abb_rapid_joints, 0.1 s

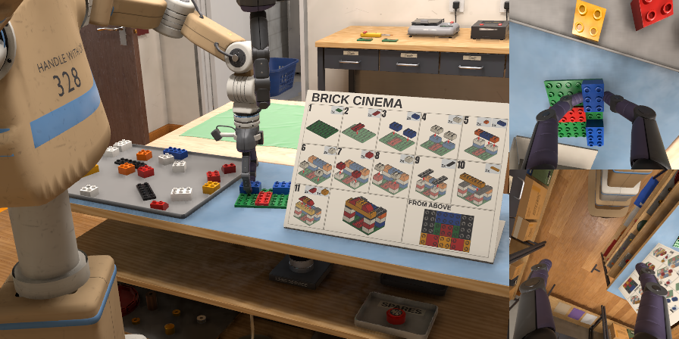R joints 136 14 -110 90 -84 45 71, 375 -165 409, 0 0 -100, 0 100 0, 126, tips 0 -74 146, 0 74 147. L joints 72 57 -102 85 -62 -7 16, 352 434 25, 0 -1 -100, 20 98 -1, 25, tips 0 20 144, 0 -21 145. Torso joints 636. Base. Camera 356 -963 594, 1 93 -36, 100 -3 -5
T_ROB_R: MoveAbsJ [136.4,13.5,-109.9,90.0,-83.8,44.5,70.9], vmax, fine, tool0;
T_ROB_R: g_MoveTo 126.1;
T_ROB_R: Set_thumb [0.0,-74.4,146.1];
T_ROB_R: Set_index [0.0,73.6,146.7];
T_ROB_L: MoveAbsJ [72.1,57.0,-102.1,84.7,-61.6,-6.7,15.5], vmax, fine, tool0;
T_ROB_L: g_MoveTo 24.6;
T_ROB_L: Set_thumb [0.0,19.8,144.4];
T_ROB_L: Set_index [0.0,-21.4,145.4];
Set_torso [635.6];
Set_base [0.0,0.0,0.0];

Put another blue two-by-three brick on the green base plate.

T_ROB_R: MoveAbsJ [136.5,13.6,-109.8,90.2,-83.9,44.6,71.0], vmax, fine, tool0;
T_ROB_L: MoveAbsJ [72.1,57.1,-102.1,85.1,-62.0,-6.9,15.8], vmax, fine, tool0;
T_ROB_L: g_MoveTo 25.0;
T_ROB_L: Set_thumb [0.0,21.8,144.4];
T_ROB_L: Set_index [0.0,-23.4,145.4];
